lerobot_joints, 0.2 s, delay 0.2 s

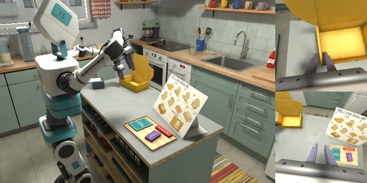R joints 137 31 -109 97 -69 82 61, 501 -130 346, 37 0 -93, 0 -100 0, 28. L joints 95 32 -118 49 -77 59 24, 684 359 58, 29 4 -96, 15 -99 0, 29. Torso joints 397. Base. Camera -203 -1300 808, 49 76 -43, 84 -54 0
{"right_j1.pos": 136.6, "right_j2.pos": 30.7, "right_j3.pos": -108.9, "right_j4.pos": 97.0, "right_j5.pos": -69.4, "right_j6.pos": 82.1, "right_j7.pos": 61.1, "right_grip.pos": 22, "left_j1.pos": 95.3, "left_j2.pos": 32.4, "left_j3.pos": -117.8, "left_j4.pos": 48.6, "left_j5.pos": -76.5, "left_j6.pos": 59.0, "left_j7.pos": 24.0, "left_grip.pos": 23, "t1.pos": 397.2, "forward.pos": 0.0, "left.pos": 0.0, "turn_left.pos": 0.0}

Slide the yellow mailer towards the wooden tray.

{"right_j1.pos": 136.6, "right_j2.pos": 30.7, "right_j3.pos": -108.9, "right_j4.pos": 97.0, "right_j5.pos": -69.4, "right_j6.pos": 82.1, "right_j7.pos": 61.1, "right_grip.pos": 22, "left_j1.pos": 95.3, "left_j2.pos": 32.4, "left_j3.pos": -117.8, "left_j4.pos": 48.7, "left_j5.pos": -76.5, "left_j6.pos": 59.0, "left_j7.pos": 24.0, "left_grip.pos": 0, "t1.pos": 397.2, "forward.pos": -0.1, "left.pos": 0.0, "turn_left.pos": 0.0}
